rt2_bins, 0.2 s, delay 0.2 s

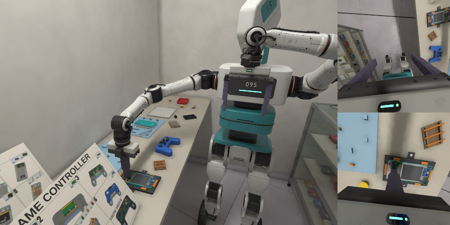R 554 -460 29, 0 0 -100, -9 100 0, 0. L 371 -14 348, 0 0 -100, 0 -100 0, 128. Base. Camera 1087 -6 611, -84 -38 -38, -41 91 -1

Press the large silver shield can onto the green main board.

0 117 121 150 129 128 124 255 128 128 128 128 128 128 0 128 128 128
